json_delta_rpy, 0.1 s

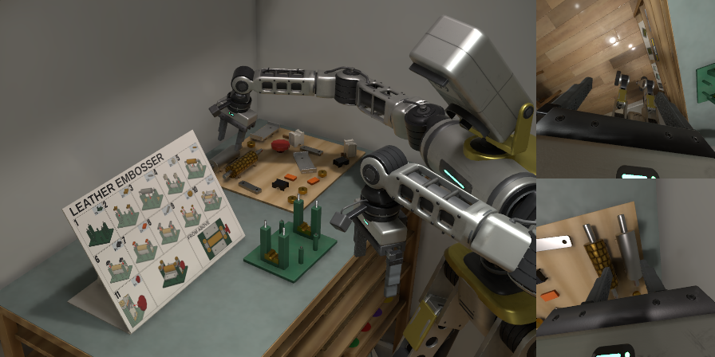R 394 -695 97, 16 -21 -97, 58 -77 26, 50. L 369 164 264, 0 0 -100, 0 -100 0, 110. Base. Camera 862 1045 1045, -27 -81 -51, -95 32 -1

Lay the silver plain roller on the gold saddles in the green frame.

{"right": {"position": {"x": -0.3, "y": -3.3, "z": -4.3}, "rotation": {"roll": 0.0, "pitch": 0.1, "yaw": 0.1}}}
